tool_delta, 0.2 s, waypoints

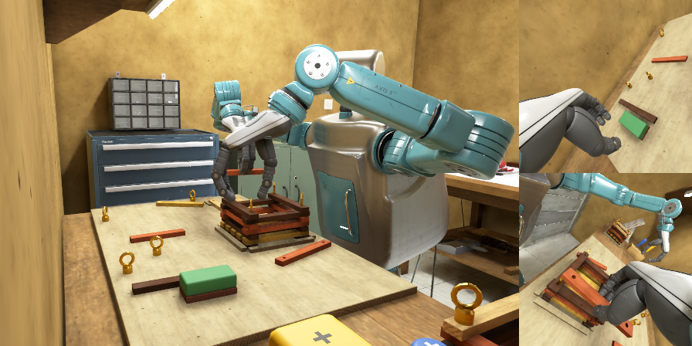R -38 165 992, -1 100 0, 37 1 -93, 17, tips 15 31 124, 21 63 125, 4 63 125. L -20 141 613, 0 100 0, 99 0 13, 36, tips 15 -21 124, 21 -72 125, 4 -72 126. Base. Camera 338, 0 18 98, 100 -1 0

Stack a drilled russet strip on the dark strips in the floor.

R515514513499501491485t501512496i500492498m500496499 L500500500500500500499t500500500i500501500 B500500500
